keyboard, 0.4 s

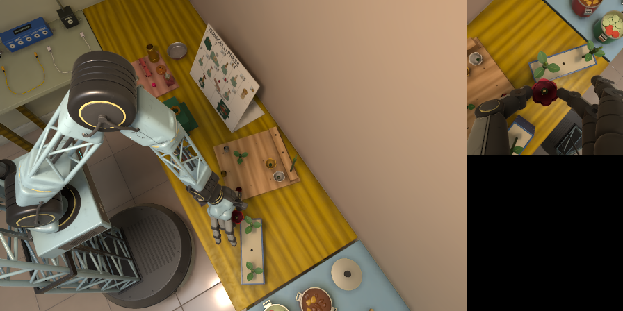R -44 1190 256, 33 93 -17, -36 -4 -93, 45, tips 0 -36 175, 30 95 176, 0 32 177, -30 106 171. Base. Camera 1401, -4 92 39, 100 4 0

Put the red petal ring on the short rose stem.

> d12 r31 s88 e6 x15
